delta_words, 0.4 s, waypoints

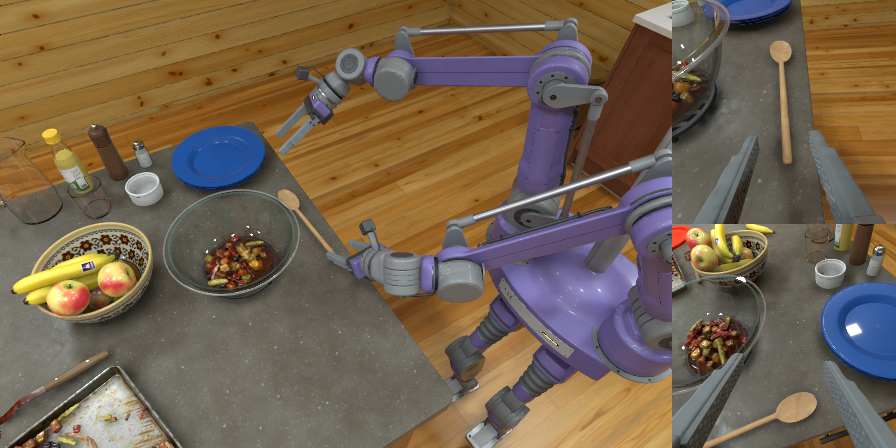R -133 674 832, -72 64 -27, -17 22 96, 80. L 10 815 608, -45 59 67, 83 0 56, 50. Camera 883, 0 76 65, 100 1 0

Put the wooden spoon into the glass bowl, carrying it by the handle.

R right 0 tipaway 0 L left 5 down 11 away 7 tipaway 0
